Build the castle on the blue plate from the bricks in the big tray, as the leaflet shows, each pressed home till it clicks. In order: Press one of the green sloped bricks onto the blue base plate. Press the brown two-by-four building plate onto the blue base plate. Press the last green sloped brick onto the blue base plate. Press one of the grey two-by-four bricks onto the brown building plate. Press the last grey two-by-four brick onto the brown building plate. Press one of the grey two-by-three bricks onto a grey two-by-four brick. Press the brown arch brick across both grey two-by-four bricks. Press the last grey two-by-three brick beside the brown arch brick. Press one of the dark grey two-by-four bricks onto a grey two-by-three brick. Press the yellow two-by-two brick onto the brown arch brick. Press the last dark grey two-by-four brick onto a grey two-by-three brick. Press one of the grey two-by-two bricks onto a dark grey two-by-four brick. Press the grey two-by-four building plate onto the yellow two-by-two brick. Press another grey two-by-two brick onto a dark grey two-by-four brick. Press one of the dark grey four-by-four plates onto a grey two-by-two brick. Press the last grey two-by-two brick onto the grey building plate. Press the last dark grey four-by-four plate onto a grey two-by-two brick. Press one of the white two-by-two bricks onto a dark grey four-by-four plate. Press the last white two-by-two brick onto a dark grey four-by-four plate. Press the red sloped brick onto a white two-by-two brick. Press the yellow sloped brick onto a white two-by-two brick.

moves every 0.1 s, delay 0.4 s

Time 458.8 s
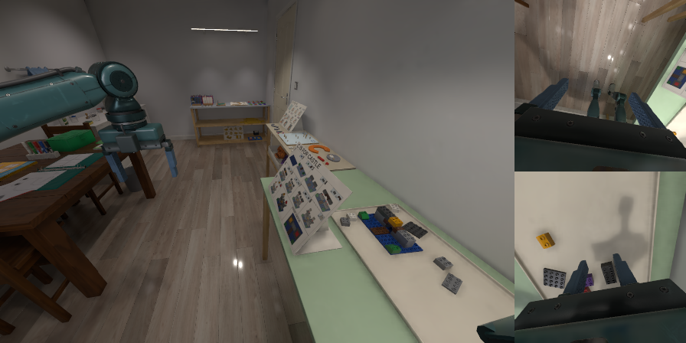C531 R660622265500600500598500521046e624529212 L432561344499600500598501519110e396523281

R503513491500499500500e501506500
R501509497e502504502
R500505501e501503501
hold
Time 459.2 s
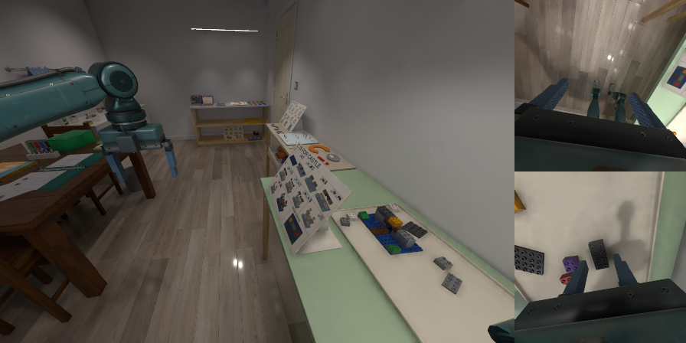C531 R666629249500600500597500525046e621533204 L432561344499600500598501519110e396523281

hold
R500500500
hold
hold
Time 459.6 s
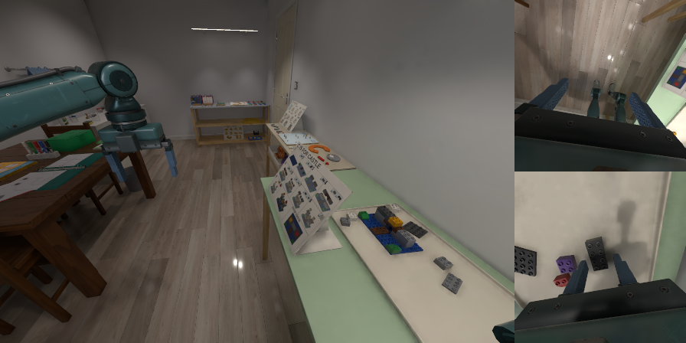C531 R666633247500600500597500525046e621535204 L432561344499600500598501519110e396523281

hold
hold
R500500501
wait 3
R497504501
R495508502
R497510502
R499510501
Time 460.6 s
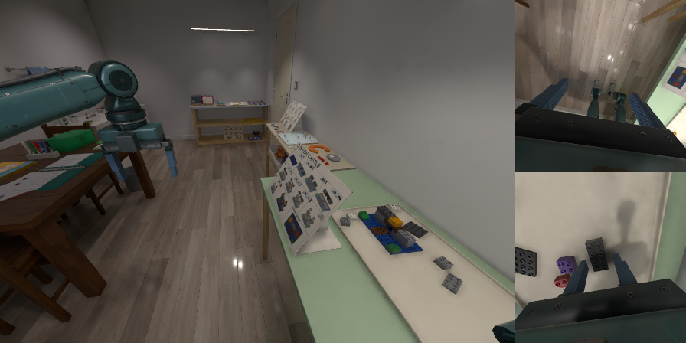C531 R666633248500600500597500525046e622535205 L432560344499600500598501519110e396523281

R500510500
R500509500
R500506500
R500503500
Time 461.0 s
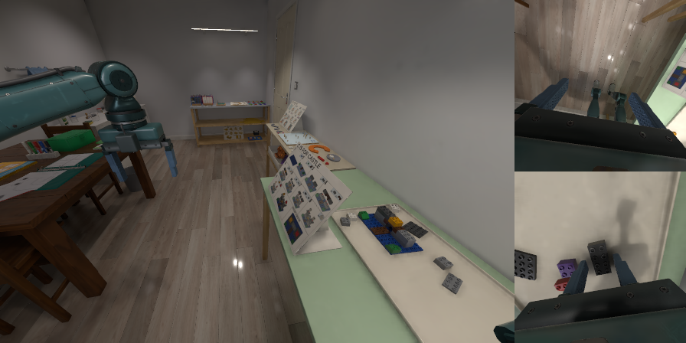C531 R665636248500600500597500526046e622536205 L432560344499600500598501519110e396523281

hold
hold
hold
R500500500500500500460
